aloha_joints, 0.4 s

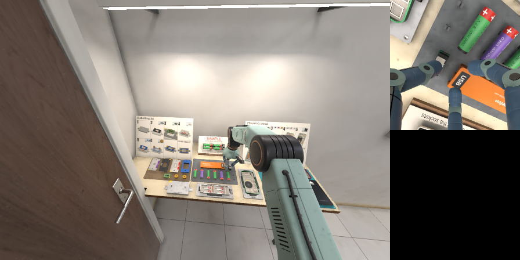R joints -1 53 65 0 56 -88, 627 13 58, 0 1 -100, 2 100 1, 37, tips 0 -27 147, 23 13 147, -23 13 147. Torso joints 292. Base. Camera 59 212 737, 81 2 -59, 3 -100 0
[-0.017, 0.919, 1.139, 0.009, 0.969, -1.541, 0.26, 0.000, -0.027, 0.147, 0.023, 0.013, 0.147, -0.023, 0.013, 0.147, 0.292, 0.000, 0.000, 0.000]

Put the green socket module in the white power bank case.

[0.002, 0.982, 1.036, 0.003, 1.000, -1.570, 0.26, 0.000, -0.027, 0.147, 0.023, 0.013, 0.147, -0.023, 0.014, 0.147, 0.292, 0.000, 0.000, 0.000]
